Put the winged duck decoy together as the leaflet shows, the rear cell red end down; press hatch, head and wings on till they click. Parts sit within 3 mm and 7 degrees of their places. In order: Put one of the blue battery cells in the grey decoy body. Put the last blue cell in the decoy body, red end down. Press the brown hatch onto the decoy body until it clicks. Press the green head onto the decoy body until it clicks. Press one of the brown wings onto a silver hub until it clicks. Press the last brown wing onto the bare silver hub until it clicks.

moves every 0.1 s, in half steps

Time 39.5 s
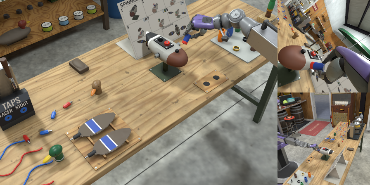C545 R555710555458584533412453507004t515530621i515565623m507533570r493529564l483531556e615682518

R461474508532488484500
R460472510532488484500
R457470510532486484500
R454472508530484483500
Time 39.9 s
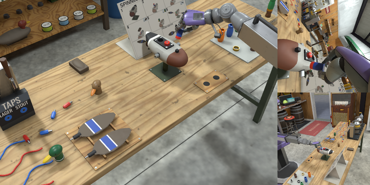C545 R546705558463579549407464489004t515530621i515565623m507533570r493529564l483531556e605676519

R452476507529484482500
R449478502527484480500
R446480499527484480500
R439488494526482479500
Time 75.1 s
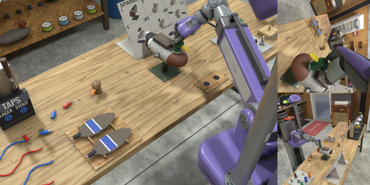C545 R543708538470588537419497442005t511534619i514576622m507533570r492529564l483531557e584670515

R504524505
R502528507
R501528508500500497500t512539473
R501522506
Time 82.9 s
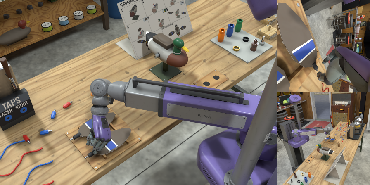C545 R454747424442577474562521424014t515525622i515570623m506537587r491532579l482532571e489699450

hold
hold
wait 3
R503498502
hold
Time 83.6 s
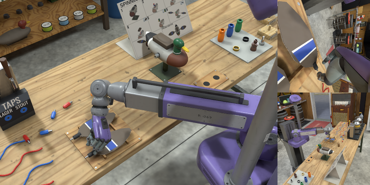C545 R454747425442577474562521424014t515525622i515570623m506537587r491532579l482532571e488700450

hold
hold
R497518498
R492536497503500500500
R492538497
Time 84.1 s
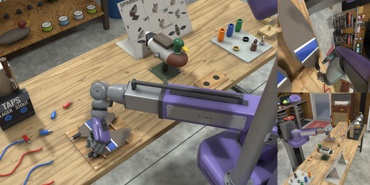C545 R453751424442577474562521424014t515525622i515570623m506537587r491532579l482532571e487703449

R497526498
R498516499
R500508500
R500502500
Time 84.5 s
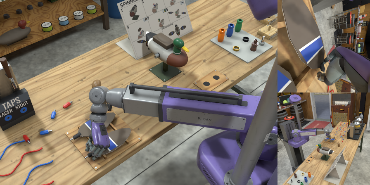C545 R452756424442577475562521424014t515525622i515570623m506537587r491532579l482532571e486706449

hold
Rt500503500i500495500
Rt500506500i501492499
hold
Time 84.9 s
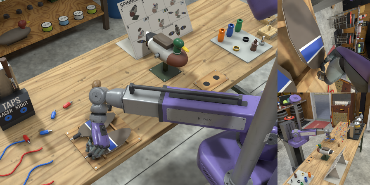C545 R452756424442577475562521424007t515528622i515564622m506537587r491532579l482532571e486707449

Rt500505500
Rt500504500i500499500
Rt500504500i500501500
Rt500505500
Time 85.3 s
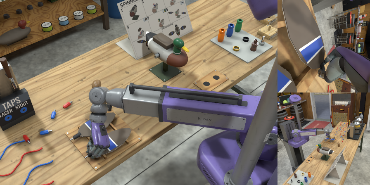C545 R452756424442577475562521424002t515533622i516563622m506537587r491532579l482532571e486707449

Rt500505500i500499500
Rt500505500i500501500
Rt501503499i500502500
Rt501509496i501494499m500499497r500499497l501500498
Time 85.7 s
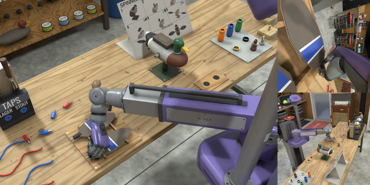C545 R452756424442577475562521424000t515536622i516565623m506537587r491532579l482532571e486706449

Rt502515493i502485496m500498496r500499496l502499496
Rt502516493i503482495m500498496r500499496
Rt502516493i503482495m500498496r500499496l502499496
Rm500498496r500499496l502499496
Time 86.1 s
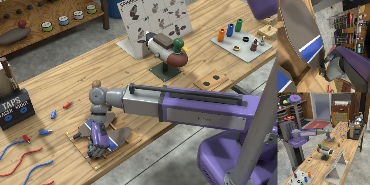C545 R452756424442577475562521424000t515538621i517563622m506534582r492531575l483531565e486707449

Rm500499496r500499496l501499496
Rm501499496r500499496l501499496
R503496500m501499496r500499496
R503480500m500499496r500499496l501500498
R503460500m500499496r500499496l500501498
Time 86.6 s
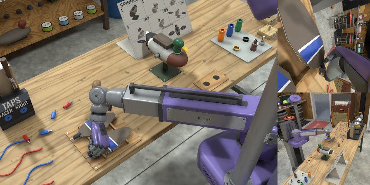C545 R452754424442577475562521424000t515538621i517563622m507533577r492529570l484529560e486705449

R502438501m500499496r500499496
R502428501m500499496r500499496l500501499
R502448501
Rm500500497r500500496l500501499
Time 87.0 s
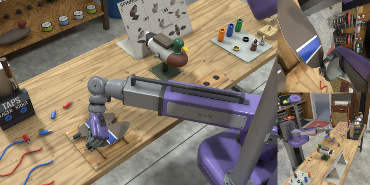C545 R452742424442577475562521424000t515538621i517563622m507532572r492528567l483530558e487695449

hold
hold
hold
R502488517497516500500
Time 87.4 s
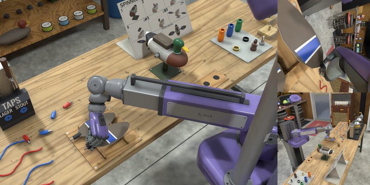C545 R452742424442577475562521424000t515538621i517563622m507532570r492528565l483531557e487695449

R503478532494532498500
R504474541495538496500
R503478542495538496500
R502480544494540498500
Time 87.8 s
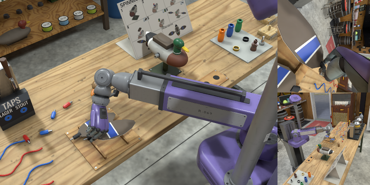C545 R452738432439578487541517410000t515538621i517563622m507532570r492528565l483531557e493692454

R502482544494540498500
R504482545497540498500
R505484546497538498500t503515494i502482495r500501498
R504484548496538499500
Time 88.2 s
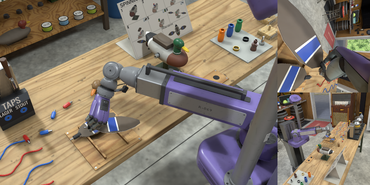C545 R453734442439579502514513402000t515538621i516563622m507532570r492528564l483531557e500690459

R504486548497540500500
R506488549498540499500
R507488548498538499500
R506488549498538499500
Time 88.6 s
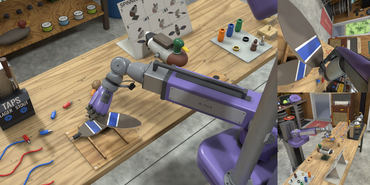C545 R453732453442580517486511402000t516538621i516563622m507532570r492529564l483531557e506689462

R506488549498540499500
R507488548498540499500
R508488549500540497500
R510488550500538497500
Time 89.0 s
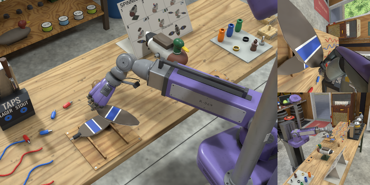C545 R454730464450581531458510410000t516538621i516563622m507532570r492529564l483531557e511687464

R510490550500538497500
R510490550500540500500
R512490551500540500500
R514490551500540497500
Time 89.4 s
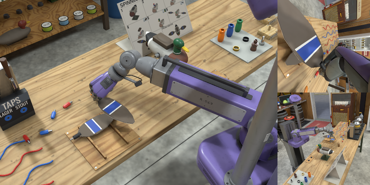C545 R457728475462582543435509425000t516538621i516563622m507532570r492529564l483531557e514685465

R514492551500538497500
R516492549500538497500
R518492549500540497500
R520492547501540498500
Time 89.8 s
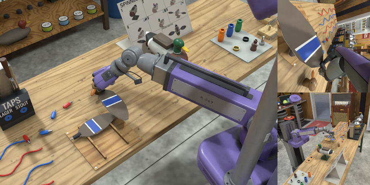C545 R460727486478583551416510446000t516538621i516563622m507532570r492529564l483531557e515683466

R522494547501540498500
R525496546500538497500t501515494
R526496545500538497500
R530496543498540499500
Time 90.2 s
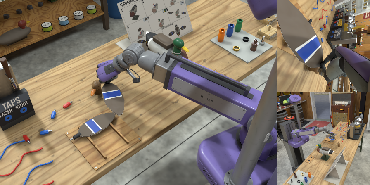C545 R465727496494584555405512472000t515538621i516563622m507532570r492529564l483531557e516683467

R534496541498540499500
R536496539500538497500
R536498539500540497500
R538498539501540498500
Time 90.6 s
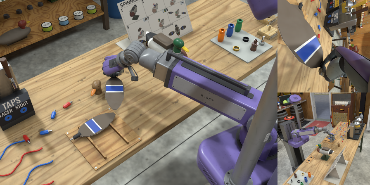C545 R473726505511584553401512500000t515538621i516563622m507532570r492529564l483531557e517682469

R542498537501540498500
R544500535498538499500
R542500534498538499500
R544500535498540499500
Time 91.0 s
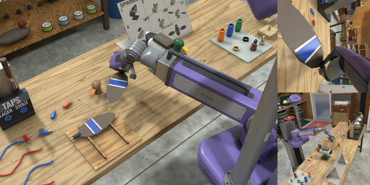C545 R482727512525585547405513528000t515538621i516563622m507532570r492529564l483531557e518682471

R545500534497540498500
R546502532497538498500
R546502532498538496500
R547502530498538496500
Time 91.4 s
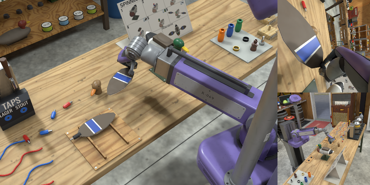C545 R492727519539585536417515554000t515538621i516563622m507532570r492529564l483531557e518682475

R547502530497540498500
R550502533498540499500
R554502535497536498500
R556502539497526498500
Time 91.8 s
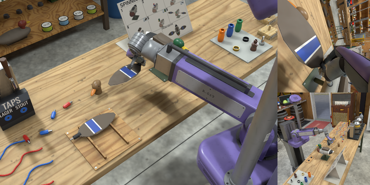C545 R503728526548585522435518574000t515538621i516563622m507532570r492529564l483531557e519682482

R553500540498514499500
R535498524
R514498508
hold
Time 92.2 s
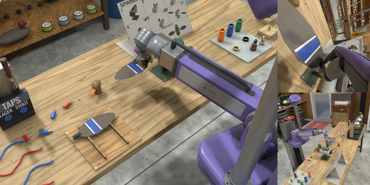C545 R510728531550585518440518578000t515538621i516563622m507532570r492529564l483531557e523682486

hold
R504498501
R509496502499500502500
R512496504498500503500
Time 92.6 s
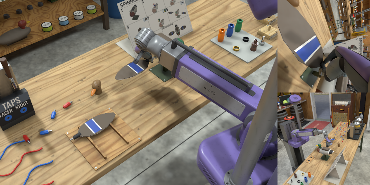C545 R511728531549585518440519578000t515538621i516563622m507532570r492529564l483531557e524682487

R512496507
R512496507
R512498507
R511498508
